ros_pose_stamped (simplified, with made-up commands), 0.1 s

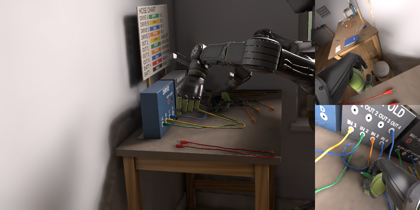R 436 -165 -2, 4 18 -98, 97 -23 -1, 8, tips 17 31 106, 18 64 108, 6 43 74, -10 40 66, -22 39 59. L 468 365 138, 24 0 -97, 0 -100 0, 9, tips 17 -30 107, 18 -64 108, 6 -43 74, -10 -40 66, -21 -40 60. Base. Camera 136 1535 504, 32 -91 -26, -95 -31 -7
right_pose: {position: {x: 0.4360, y: -0.1648, z: -0.0017}, orientation: {x: -0.781, y: -0.617, z: -0.071, w: 0.059}}
right_gripper: {position: 0.0078}
right_thumb: {thumb_x: 0.0173, thumb_y: 0.0309, thumb_z: 0.1059}
right_index: {index_x: 0.0178, index_y: 0.0641, index_z: 0.1082}
right_middle: {middle_x: 0.0064, middle_y: 0.0432, middle_z: 0.0743}
right_ring: {ring_x: -0.0098, ring_y: 0.0402, ring_z: 0.0658}
right_little: {little_x: -0.0216, little_y: 0.0392, little_z: 0.0594}
left_pose: {position: {x: 0.4684, y: 0.3653, z: 0.1379}, orientation: {x: 0.993, y: 0.001, z: 0.119, w: 0.001}}
left_gripper: {position: 0.0088}
left_thumb: {thumb_x: 0.0172, thumb_y: -0.0300, thumb_z: 0.1069}
left_index: {index_x: 0.0175, index_y: -0.0644, index_z: 0.1079}
left_middle: {middle_x: 0.0065, middle_y: -0.0433, middle_z: 0.0739}
left_ring: {ring_x: -0.0099, ring_y: -0.0402, ring_z: 0.0658}
left_little: {little_x: -0.0214, little_y: -0.0395, little_z: 0.0597}
base: {forward: 0.0000, left: 0.0000, turn_left: 0.000}

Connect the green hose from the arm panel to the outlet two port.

right_pose: {position: {x: 0.4360, y: -0.1649, z: -0.0023}, orientation: {x: -0.781, y: -0.617, z: -0.070, w: 0.060}}
right_gripper: {position: 0.0020}
right_thumb: {thumb_x: 0.0173, thumb_y: 0.0349, thumb_z: 0.1069}
right_index: {index_x: 0.0178, index_y: 0.0591, index_z: 0.1082}
right_middle: {middle_x: 0.0064, middle_y: 0.0433, middle_z: 0.0745}
right_ring: {ring_x: -0.0099, ring_y: 0.0401, ring_z: 0.0662}
right_little: {little_x: -0.0208, little_y: 0.0395, little_z: 0.0590}
left_pose: {position: {x: 0.4687, y: 0.3654, z: 0.1378}, orientation: {x: 0.993, y: 0.001, z: 0.119, w: 0.001}}
left_gripper: {position: 0.0090}
left_thumb: {thumb_x: 0.0173, thumb_y: -0.0300, thumb_z: 0.1069}
left_index: {index_x: 0.0173, index_y: -0.0641, index_z: 0.1078}
left_middle: {middle_x: 0.0065, middle_y: -0.0434, middle_z: 0.0742}
left_ring: {ring_x: -0.0099, ring_y: -0.0402, ring_z: 0.0654}
left_little: {little_x: -0.0212, little_y: -0.0395, little_z: 0.0598}
base: {forward: 0.0001, left: 0.0000, turn_left: 0.000}
